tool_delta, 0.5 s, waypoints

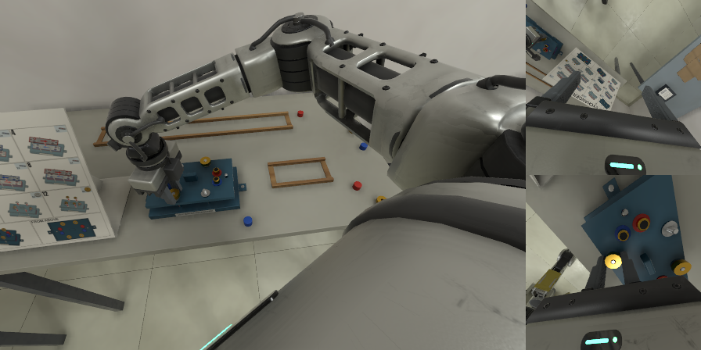R -211 431 281, 0 100 0, 15 0 99, 27. L -516 -23 8, 0 100 0, -81 0 -59, 110. Base. Head -36 52. Camera 1330, 0 79 61, 100 0 0

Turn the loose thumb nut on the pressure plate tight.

R501500500500501636473 L500500500 B500500500
